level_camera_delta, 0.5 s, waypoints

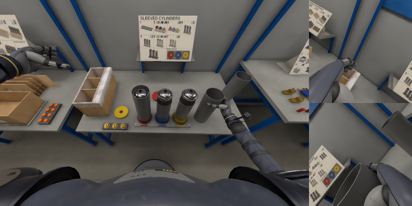R 372 528 407, -77 0 64, 64 0 77, 96, tips 8 -7 123, 19 111 119, 2 110 123, -14 111 120, -29 110 98. L -364 231 377, 61 50 61, 71 0 -71, 96, tips 15 28 114, 21 -121 114, 4 -122 115, -12 -123 112, -29 -118 91. Base. Head 0 55. Camera 1506, 0 82 57, 100 0 0

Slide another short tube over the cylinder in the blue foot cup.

R499487499500500499492t508541501i501482505m502488501r501493502l501498501 L498500498500500500500t500501499i500500500m500500500r500500500l501500500 B500500500
